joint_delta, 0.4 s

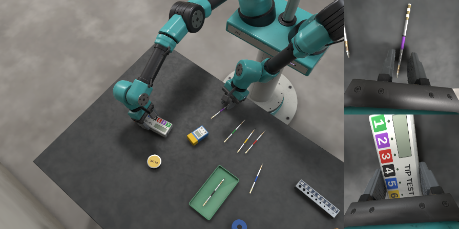R joints -3 68 41 7 74 -97, 819 -173 874, -6 45 -89, 99 14 0, 61. L joints -13 39 133 -127 23 122, 554 45 876, 42 -10 -90, -22 -98 0, 26. Camera 1195 343 2210, -31 -31 -90, -62 78 -5

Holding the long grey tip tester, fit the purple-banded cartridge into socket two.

R500499502500499500485 L505508500480504516500
